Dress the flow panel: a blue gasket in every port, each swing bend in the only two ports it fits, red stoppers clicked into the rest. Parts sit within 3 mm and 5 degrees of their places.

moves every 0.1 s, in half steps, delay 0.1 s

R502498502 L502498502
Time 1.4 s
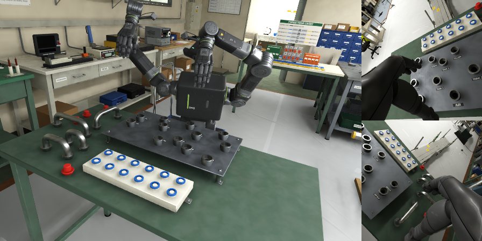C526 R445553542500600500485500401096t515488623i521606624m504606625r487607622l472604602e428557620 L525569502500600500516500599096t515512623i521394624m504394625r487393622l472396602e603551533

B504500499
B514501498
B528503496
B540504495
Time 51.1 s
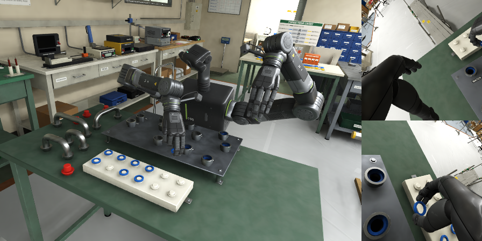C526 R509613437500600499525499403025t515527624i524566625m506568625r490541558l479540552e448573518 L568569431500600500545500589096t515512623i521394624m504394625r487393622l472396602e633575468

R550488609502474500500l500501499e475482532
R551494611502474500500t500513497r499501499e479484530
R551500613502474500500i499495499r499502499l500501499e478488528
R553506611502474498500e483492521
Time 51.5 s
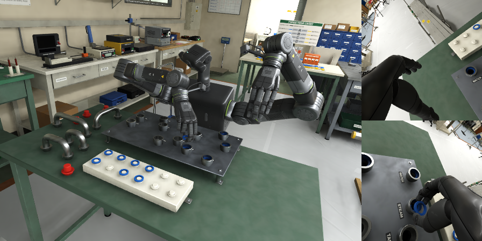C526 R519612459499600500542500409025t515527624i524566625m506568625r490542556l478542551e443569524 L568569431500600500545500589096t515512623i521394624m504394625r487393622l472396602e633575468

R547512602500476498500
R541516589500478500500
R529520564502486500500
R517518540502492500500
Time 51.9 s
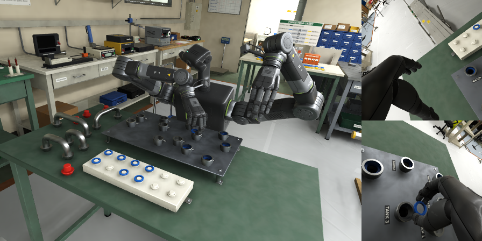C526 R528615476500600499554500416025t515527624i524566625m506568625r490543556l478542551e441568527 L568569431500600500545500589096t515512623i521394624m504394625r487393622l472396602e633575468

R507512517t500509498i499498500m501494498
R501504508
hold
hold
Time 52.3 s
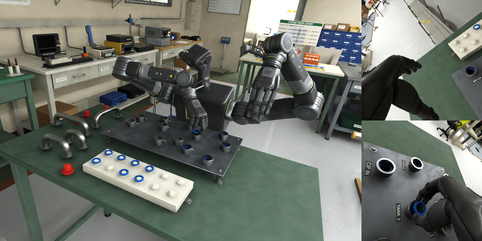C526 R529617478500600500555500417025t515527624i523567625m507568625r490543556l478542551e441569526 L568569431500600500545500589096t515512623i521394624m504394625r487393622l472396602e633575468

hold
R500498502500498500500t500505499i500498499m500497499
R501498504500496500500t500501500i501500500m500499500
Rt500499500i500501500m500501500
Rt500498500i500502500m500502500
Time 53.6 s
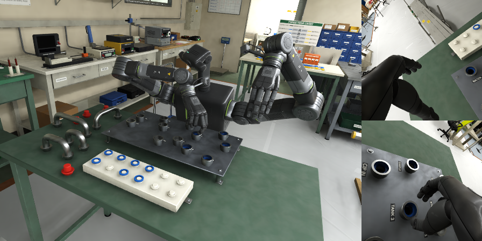C526 R525613473500600500555500417043t515518624i524576625m507576625r490541563l478540557e440569527 L568569431500600500545500589096t515512623i521394624m504394625r487393622l472396602e633575467

R430486406500510500500r500500502e490524489
R423490399500512500500e493530483
R422494395498514500500r500500501l501500501e500528478
R422498393498512500500r500499501e508528472
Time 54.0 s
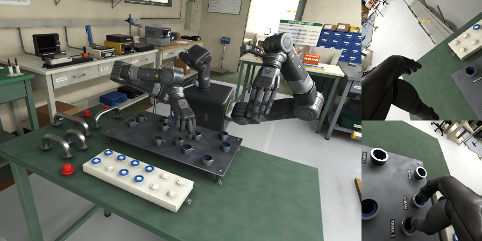C526 R510611453500600501549501413043t515518624i524576625m507576625r490541565l478540558e439575524 L568569431500600500545500589096t515512623i521394624m504394625r487393622l472396602e633575468

R422504395498512500500e513530467
R420512396498512500500r500499501l500499501e518532463
R422516397498514500500e526528461
R422520397498514500500e533534456
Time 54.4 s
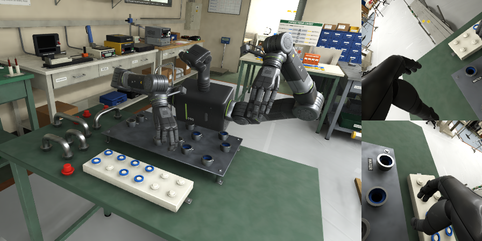C526 R495613431500600501541501409043t515518624i524576625m507576625r490540566l478539559e442580517 L568569431500600500545500589096t515512623i521394624m504394625r487393622l472396602e633575468

R425528399498512500500e541538453
R427536403498512500500e550540449
R440546419498510500500e549540455
R456552440498508500500
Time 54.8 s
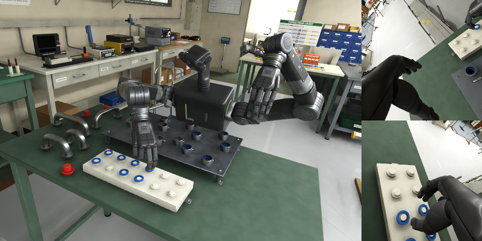C526 R480620412501600501534501406043t515518624i524576625m507576625r490540566l478539560e451588508 L568569431500600500545500589096t515512623i521394624m504394625r487393622l472396602e633575468

R477546469
R490536489
R498518502
R501506504
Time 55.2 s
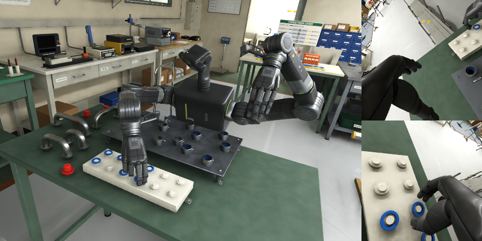C526 R477628408500600501532500405043t515518624i524576625m507576625r490540566l478539560e452593505 L568569431500600500545500589096t515512623i521394624m504394625r487393622l472396602e633575468

hold
hold
hold
hold
Rt500506500i500495500m500494500
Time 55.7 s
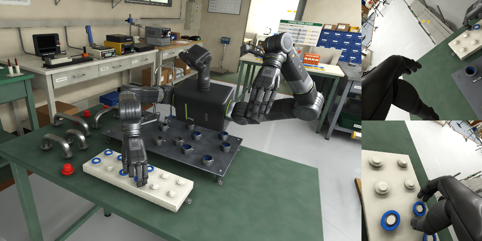C526 R477629408500600500532500405043t515518624i524576625m507576625r490540566l478539560e452593505 L568569431500600500545500589096t515512623i521394624m504394625r487393622l472396602e633575468

Rt500511500i500489500m500489500
Rt500512500i500489500m500488500
Rt500502500i500498500m499499500
Rt500504499i500501500m499498499r500500499l501500499
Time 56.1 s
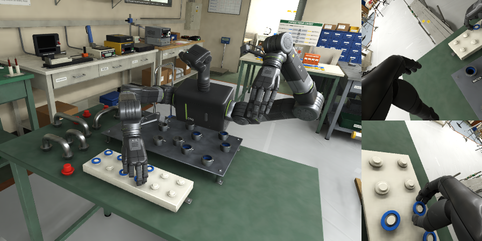C526 R477628408500600500532500405027t515525625i524566625m507568626r490540566l478539560e452593505 L568569431500600500545500589096t515512623i521394624m504394625r487393622l472396602e633575468

Rt501510497i499499499m499496497r500500497l501500497
Rt501514496i499495498m500493497
Rt501512497r500500497
R501488504t500513497i500494499m500491498r500500497l501501497
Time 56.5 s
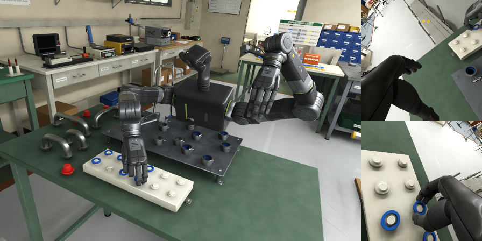C526 R477629408500600500532500405025t516528624i523567624m506568625r490540563l479539557e452593505 L568569431500600500545500589096t515512623i521394624m504394625r487393622l472396602e633575468

R501470508t500510498i500495500m500492498
R512452526500492500500t499508498i500497500m500493498r500500497
R527448556500478500500m500494498r500501497l500500498
R542456584500468500500t500509498i499497499l500500498e450478539
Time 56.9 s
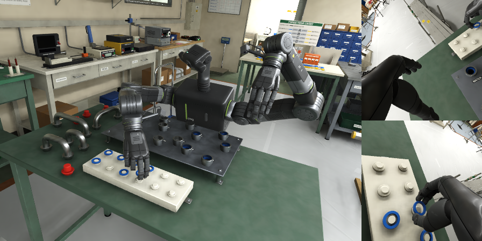C526 R480621412500600500538500407025t515527624i524566625m506568625r490540560l479540554e450589508 L568569431500600500545500589096t515512623i521394624m504394625r487393622l472396602e633575468

R548468597500466500500t500510498r500501497l500500498e444482544
R550480597500464500500t501511497i499496499m500493498l500501498e450492541
R547488592500462500500t501513497r500501498e460504529
R547490590502460500500i499495499m500492498e468504526
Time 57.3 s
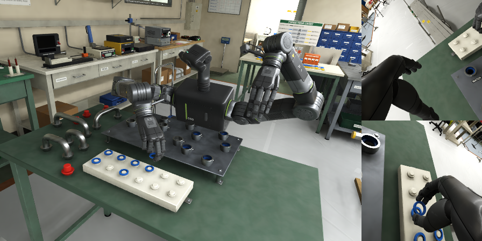C526 R490617430499600499559500419025t515527624i524566625m506568625r490541557l479541551e439587516 L568569431500600500545500589096t515512623i521394624m504394625r487393622l472396602e633575468

R547492592502458500500m500492497r500501499l500501499e471508523
R550490593502460498500r499502499e475508520
R550492595502462498500e477506520
R548494593502466500500
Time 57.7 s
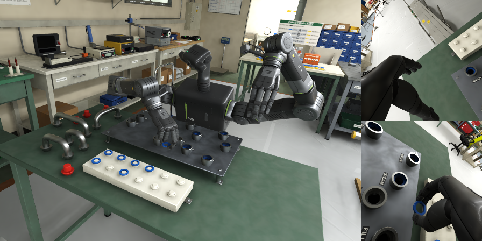C526 R500615448500600500579500438025t515527624i523566625m506568625r490543556l478542551e434588521 L568569431500600500545500589096t515512623i521394624m504394625r487393622l472396602e633575468

R545496590500466500500
R539502575500472500500
R527510550502482500500
R513512528502492500500
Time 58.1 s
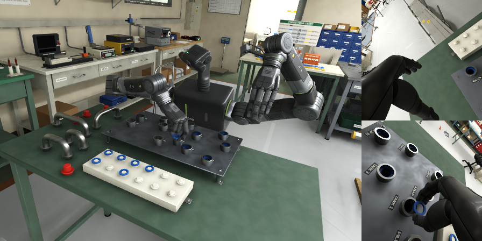C526 R508616463499600499589500454025t515527624i523566625m506567625r490543556l478542550e431589523 L568569431500600500545500589096t515512623i521394624m504394625r487393622l472396602e633575468

R504506512
hold
hold
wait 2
R500498502500496500500t500507499i500498500m500496499
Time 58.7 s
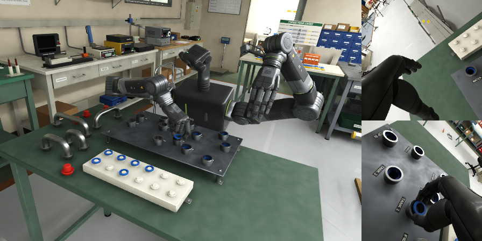C526 R508617464500600500589500455025t515527624i523566625m506567625r490543556l478542550e431590523 L568569431500600500545500589096t515512623i521394624m504394625r487393622l472396602e633575468

Rt500499500i500499500m500499500
R500496502500496500500i500501500m500501500
Rt500499500i500502500m500502500
R498498502t500499500i500503500m500503500
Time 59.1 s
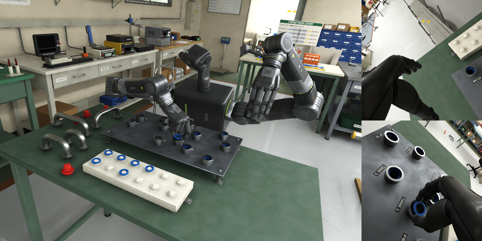C526 R508617464500600500590500457029t515525625i524567625m506569626r490543556l478542550e431590522 L568569431500600500545500589096t515512623i521394624m504394625r487393622l472396602e633575468

R498498502t500498500i500503500m500503500
R498492502t500493500i500507500m500506500r500498504l500499503
R498484502r500499504
R495482493500502498500i500505500r500498507l501498506e504486501
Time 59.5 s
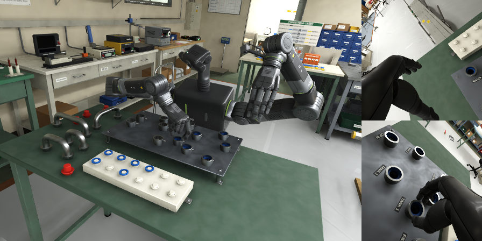C526 R508616463500600500590500457040t515520625i524574625m506575626r490541559l478541553e432590522 L568569431500600500545500589096t515512623i521394624m504394625r487393622l472396602e633575468

R486484478500506500500l501499503e508490497
R470494452500518500500r500500504e509496492
R458504432500526500500r500500502l500500502e510502488
R451514421500530500500r500500502
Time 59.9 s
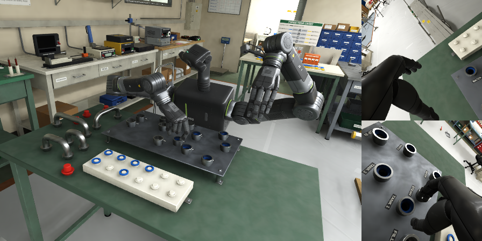C526 R503615455500600501585500448043t515518625i524576625m506576626r490541564l479540556e433588521 L568569431500600500545500589096t515512623i521394624m504394625r487393622l472396602e633575468

R452516421498530500500r500500502
R455516424498532500500r500500502l500500502
R458516428498532500500
R455520426498532500500r500499501e521502480
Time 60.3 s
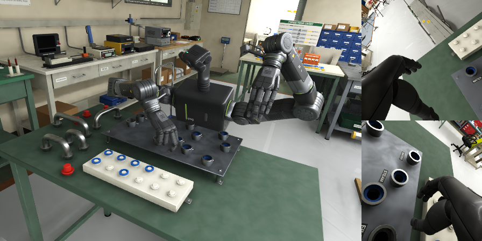C526 R494618439500600501573500431043t515518625i524576625m506576626r490541566l478540559e436590518 L568569431500600500545500589096t515512623i521394624m504394625r487393622l472396602e633575468

R452524421498532500500
R456528428498530500500
R464534443498524500500
R478532465498514500500
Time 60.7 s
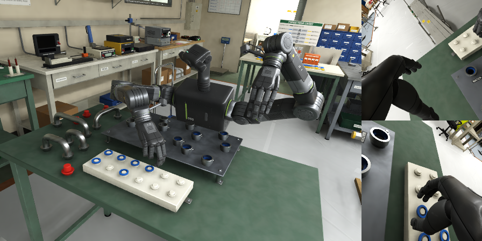C526 R486624425500600500557500418043t515518625i524576625m506576626r490540566l478540559e441592513 L568569431500600500545500589096t515512623i521394624m504394625r487393622l472396602e633575468

R488528486
R498514498l501499500
R498506502500500500500
hold
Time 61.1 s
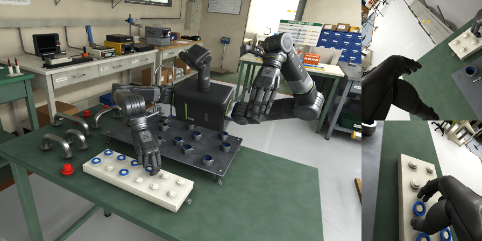C526 R484628422500600500555500417043t515518625i524576625m506576626r490540566l479539559e441594512 L568569431500600500545500589096t515512623i521394624m504394625r487393622l472396602e633575468

hold
R501496504
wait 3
R498498502t500503500i500497500m500496500
Rt500509500i500492500m500491500
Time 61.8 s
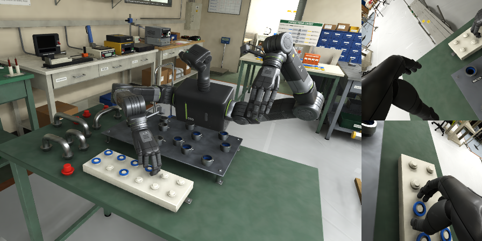C526 R484628422500600500555500417043t515518625i524576625m506576626r490540566l479539559e441594512 L568569431500600500545500589096t515512623i521394624m504394625r487393622l472396602e633575468

Rt500513500i500488500m500487500
R499498504t500506500i500494500m500495500
Rt501505499m500498499r500501499
Rt501510497i499498499m500496497r500500497l500501498
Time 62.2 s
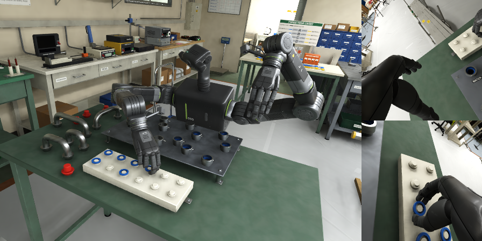C526 R484628422500600500555500417028t515525625i524567626m506568626r490540566l479539559e441594513 L568569431500600500545500589096t515512623i521394624m504394625r487393622l472396602e633575468

Rt501514496i499496498m500493497l501500497
R498494502i499495498r500500497
R501478504t500509498i500495499r500500497l501501498
R504460512500498500500r500500497l501500498
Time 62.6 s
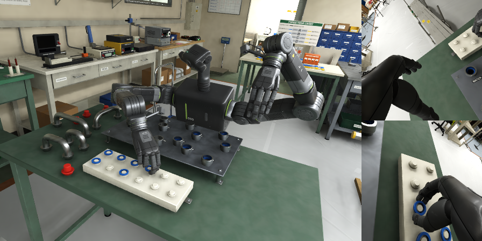C526 R484628422500600500555500417025t515527624i523567625m506568625r490540563l479539556e441594513 L568569431500600500545500589096t515512623i521394624m504394625r487393622l472396602e633575468

R519446539500486500500r500500497l500500498e494472515
R532442572500474500500r500500497l500500498
R545446600500462500500
R551458615500456500500t501511497r500501497l500501498e465488536
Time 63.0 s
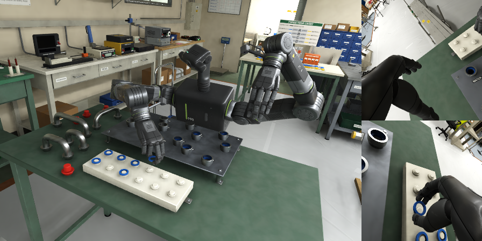C526 R489618431500600500565500424026t515526624i524566625m507568625r490540560l479539554e437589517 L568569431500600500545500589096t515512623i521394624m504394625r487393622l472396602e633575468

R555470623500454500500t501513497i499495499m499492498l500501498
R555476625500452500500t501514496i499494498m499491497
R557482624502452500500r500501499l500501499
R557488624502452500500r500501499l500501499e481504519
